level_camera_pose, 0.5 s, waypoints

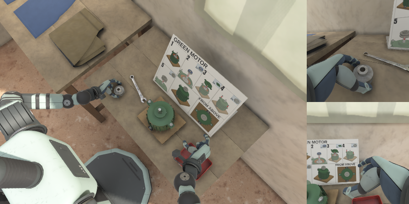R 90 903 170, -22 67 71, 96 0 29, 48, tips 12 -2 103, 12 81 104, 6 36 62, -8 34 55. L -276 1118 478, 65 76 -6, -8 0 -100, 63, tips 13 -2 105, 20 -77 106, 5 -77 105, -8 -34 56. Base. Camera 1136, -7 94 34, 100 8 0
R522726292478567571596500529048t500500500i500500500m500500500r500500500 L431779370565576494492500400063t500500500i500500500m500500500r500500500 B500500500

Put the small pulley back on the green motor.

Ri500500499m500500499 L431779370565576495492500400052t500495500i500505500m500507500r499500500 B500500499
